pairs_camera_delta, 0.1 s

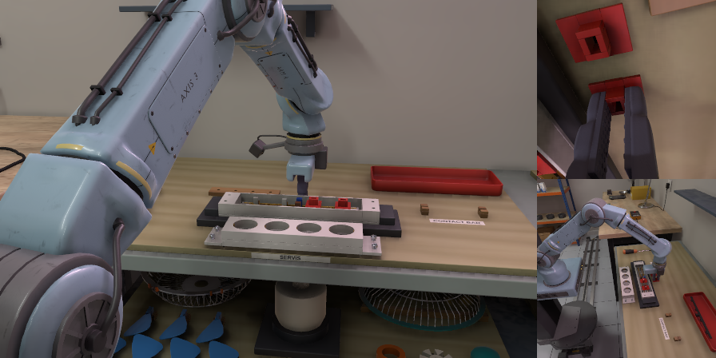R 65 32 965, 1 95 32, 17 -31 93, 11. Base. Camera 367, -1 -95 -32

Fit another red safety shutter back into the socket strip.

position x=+0 y=-8 z=-4 grip=-11
